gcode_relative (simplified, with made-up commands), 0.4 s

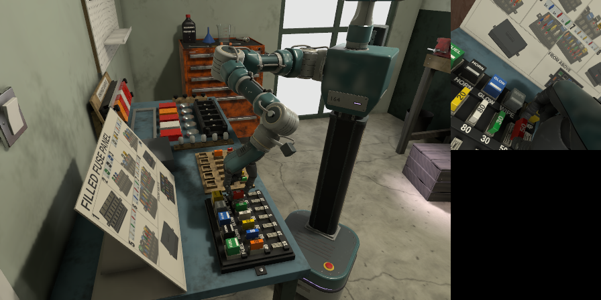R 614 -98 77, 1 -1 -100, 75 -66 1, 13, tips 15 28 124, 17 66 125, 6 45 63, -10 42 56, -22 42 51. Camera 1115 226 556, -70 -51 -51, -59 81 0

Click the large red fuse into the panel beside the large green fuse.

G91 G1 X-1.0 Y0.2 Z-11.4 A0.0 B0.0 C-1.5 S0.0
